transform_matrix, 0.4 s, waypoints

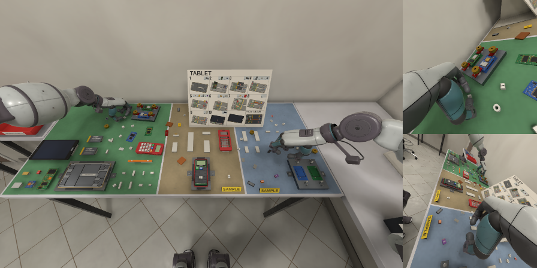R 432 -338 116, 1 0 -100, 43 90 0, 12, tips 24 35 133, 26 81 135, 9 54 93. L 752 461 6, 0 0 -100, -84 54 0, 7, tips 24 -37 133, 27 -75 135, 9 -54 93. Base. Head 0 53. Camera 122 0 666, 60 0 -80, 0 -100 0
right matrix: -0.902 0.431 0.006 0.432 0.431 0.902 0.001 -0.338 -0.005 0.004 -1.000 0.116; gripper: 0.012; thumb: 0.024 0.035 0.133; index: 0.026 0.081 0.135; middle: 0.009 0.054 0.093
left matrix: -0.540 -0.842 0.001 0.752 -0.842 0.540 0.002 0.461 -0.002 0.000 -1.000 0.006; gripper: 0.007; thumb: 0.024 -0.037 0.133; index: 0.027 -0.075 0.135; middle: 0.009 -0.054 0.093
base: 0.000 0.000 0.000
head: 0.001 0.921

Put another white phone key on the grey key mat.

right thumb: 0.024 0.036 0.133; index: 0.026 0.080 0.135
left matrix: -0.540 -0.842 0.002 0.752 -0.842 0.540 0.002 0.462 -0.002 -0.001 -1.000 0.003; gripper: 0.000; thumb: 0.024 -0.043 0.133; index: 0.028 -0.067 0.136; middle: 0.008 -0.054 0.093
